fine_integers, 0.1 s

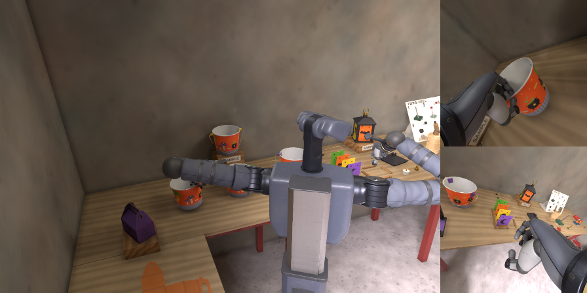R 461 -270 290, 9 20 -97, 100 -1 10, 15, tips 17 26 106, 17 68 108, 6 43 74, -10 41 66, -21 39 60. L 292 584 146, 6 25 -97, -24 -93 -26, 0, tips 17 -39 106, 19 -50 108, 6 -45 63, -10 -43 56, -22 -42 51. Base. Camera -1022 -19 1063, 85 30 -43, 29 -95 -7
46124,-27014,28969,-21533,-21544,-3270,1498,1688,2551,10598,1710,6777,10794,607,4323,7427,-957,4055,6625,-2136,3855,5973,29214,58405,14610,-28556,3619,-433,0,1746,-3853,10601,1929,-5013,10790,645,-4513,6274,-997,-4313,5582,-2193,-4224,5094,0,0,0

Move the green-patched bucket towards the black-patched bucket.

46147,-26986,28964,-21534,-21542,-3268,1544,1682,2552,10597,1704,6757,10793,605,4339,7402,-959,4059,6587,-2106,3863,5924,29049,57098,13495,-28640,3770,-464,0,1873,-4732,10107,2113,-4243,10294,643,-4446,6245,-1009,-4338,5571,-2124,-4143,5160,25,0,-3
